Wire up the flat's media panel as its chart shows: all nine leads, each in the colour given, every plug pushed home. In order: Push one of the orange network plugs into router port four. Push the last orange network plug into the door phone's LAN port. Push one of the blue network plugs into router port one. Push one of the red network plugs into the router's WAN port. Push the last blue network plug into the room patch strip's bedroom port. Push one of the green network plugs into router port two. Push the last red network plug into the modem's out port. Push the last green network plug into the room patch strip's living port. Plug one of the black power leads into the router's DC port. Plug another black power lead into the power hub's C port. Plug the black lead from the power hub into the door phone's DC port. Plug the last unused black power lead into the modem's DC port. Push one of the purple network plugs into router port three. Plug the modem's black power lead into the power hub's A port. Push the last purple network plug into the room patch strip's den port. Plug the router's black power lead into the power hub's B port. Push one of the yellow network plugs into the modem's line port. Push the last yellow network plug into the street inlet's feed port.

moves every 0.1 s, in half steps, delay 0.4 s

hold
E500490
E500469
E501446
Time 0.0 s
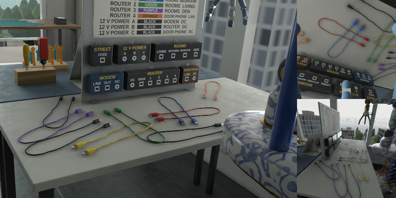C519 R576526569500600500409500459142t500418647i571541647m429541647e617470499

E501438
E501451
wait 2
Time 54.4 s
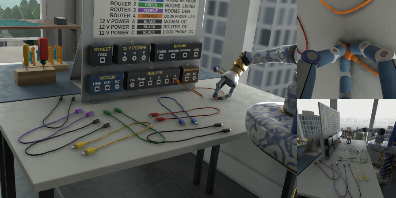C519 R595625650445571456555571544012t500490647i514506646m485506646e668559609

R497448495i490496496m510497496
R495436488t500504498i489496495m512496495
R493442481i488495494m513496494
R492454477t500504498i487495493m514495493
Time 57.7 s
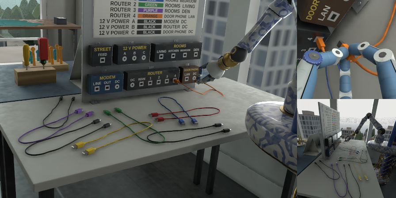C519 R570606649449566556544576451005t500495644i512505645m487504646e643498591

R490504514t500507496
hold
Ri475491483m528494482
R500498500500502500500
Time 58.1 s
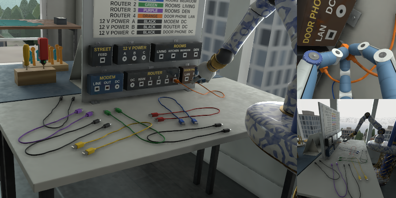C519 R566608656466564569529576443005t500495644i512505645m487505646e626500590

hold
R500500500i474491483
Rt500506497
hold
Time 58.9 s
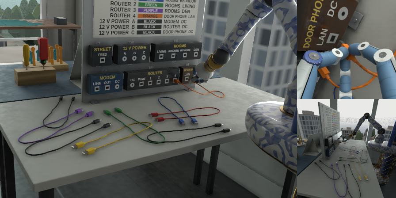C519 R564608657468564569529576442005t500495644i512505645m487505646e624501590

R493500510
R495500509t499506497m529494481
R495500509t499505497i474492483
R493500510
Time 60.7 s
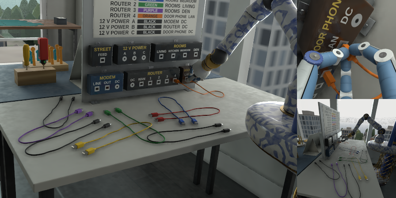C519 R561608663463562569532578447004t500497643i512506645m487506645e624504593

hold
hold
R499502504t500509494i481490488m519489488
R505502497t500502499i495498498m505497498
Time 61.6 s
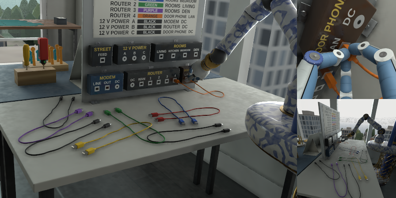C519 R560608664463562570532579447004t500497642i512505645m486506646e624504593

R525472464500496500500t500484502i507505501m493506500
R537458446500480500500t500486503i505504501m494504500
R545452432498464499500i501501501m498501500
R546460434498452499500t500497501m502499500
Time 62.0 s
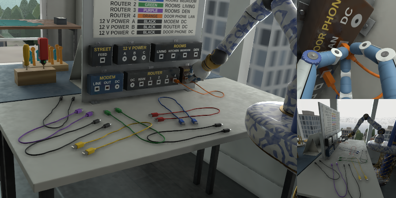C519 R561608663463562570532579447010t500495643i514507645m484508646e625504593

R541472439498444501500
R531480442496442501500t500499501
R521486444498442499500
R507492446500442500500i501500500
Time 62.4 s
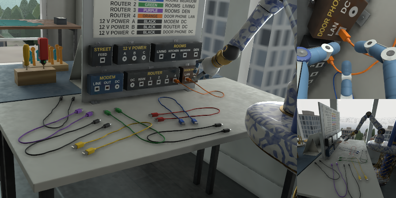C519 R569600651454562564540578452030t500479646i520511646m478513646e637494587

R498496449498442499500
R491498454498442499500
R486500456500444500500
R481502457500444500500
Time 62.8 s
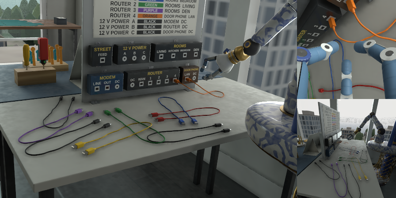C519 R575596637434564539557576471029t500478647i519511647m481511646e666497585

R477504458498442499500e520608539
R475506457498442499500e496596541
R474506459501444498500e474576540
R472506459501444498500e455558541
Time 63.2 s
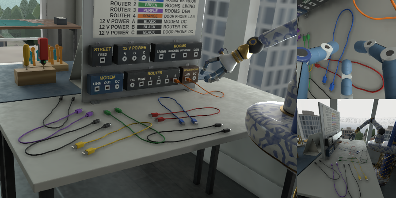C519 R573596624425566508566575497029t500478647i520511647m481511646e686516590

R471508458499444498500e440546541
R471508458501444498500
R469506456501446498500
R470506454501446496500
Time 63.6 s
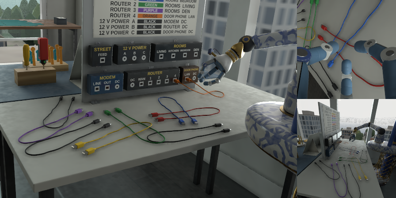C519 R568597614430567475562574525029t500478647i520511647m481511646e686536599

R470508454501446496500e411520526
R468510451501446498500e408524521
R469510449502444499500e402518515
R468512447502444499500
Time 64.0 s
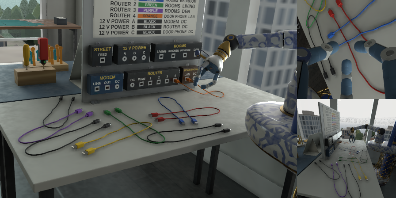C519 R562598604447568448547574548029t500478647i520511647m481511646e671544607

R464514444502446499500
R466520438502446499500
R468528437504446499500e398520487
R476540445504452499500
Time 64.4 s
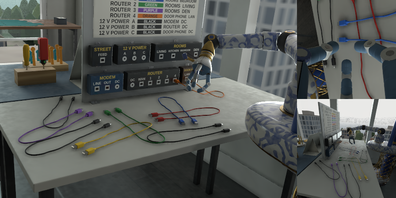C519 R556600592474569432524573565029t500478647i520511647m481511646e651548612

R488548455502462499500
R496544470502478501500
R503534484
R504518493
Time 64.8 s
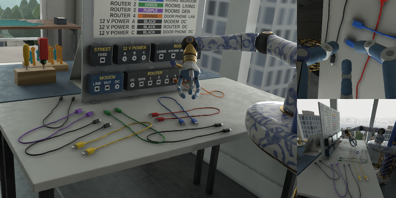C519 R550605579505570429495571570029t500478647i520511647m481511646e627551611

R501504498500500500500
hold
R500500500
hold
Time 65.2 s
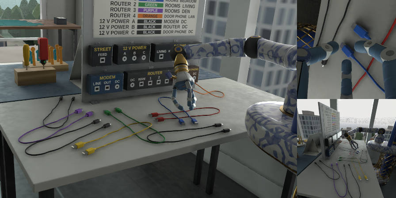C519 R549614572518571432482571568029t500478647i520511647m481511646e618555608

hold
R507504496
R517510492
R528518491500498500500
R532524489e531516507
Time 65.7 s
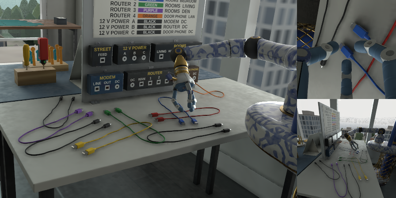C519 R549615572518571432482571568029t500478647i520511647m481511646e618555608

R526526491
R517526492
R509522496
R504516499
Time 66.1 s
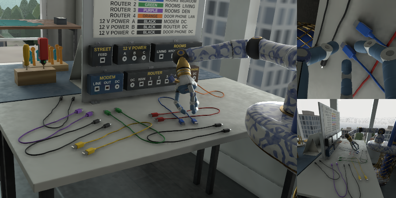C519 R553617571519571432482571568029t500478647i520511647m481511646e621556609

R500510500
R498508499
R500506500m500501501
Ri500502501
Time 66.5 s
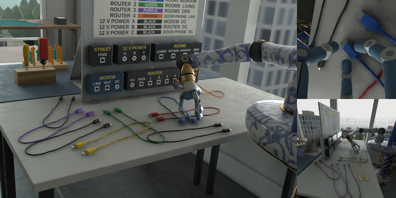C519 R557623569519571432481571568029t500478647i520511647m481511646e625559610

hold
Ri500503501m499504502
Rt500503500i497501501m502502501
R501504498t500505500i495500501m504500501
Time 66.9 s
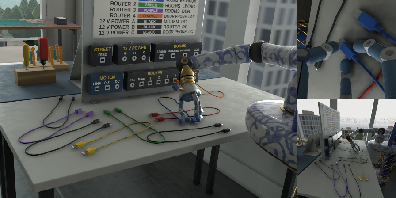C519 R557625569519571432481571568028t500478647i520509646m481509646e624560610

R500506500t500505500i495499500m504500500
R500506500t500505500i495499500m505500500
Rt500505500i495499500m505500501
R500504500t500505500i495500500m504500501
Rt500505500i500502500m499503500
Rt500505500i500503500m499504500
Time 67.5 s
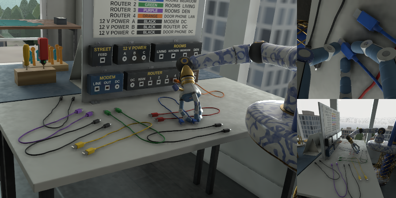C519 R557625569519571432481571568020t500482647i516507647m484507646e624560610

hold
Rt500503498i493499498m507499498
R500502500t500506496i489496495m512496495
R500488500t500508495i485494493m515494493
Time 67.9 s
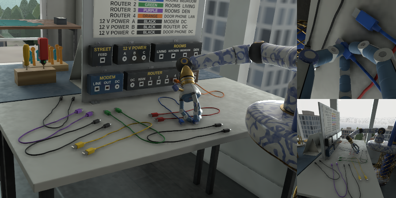C519 R557625569519571432481571568012t500488647i514505647m486504647e624560610

R500470500
R496448505
R493436510e504472501
R489442516m514496493
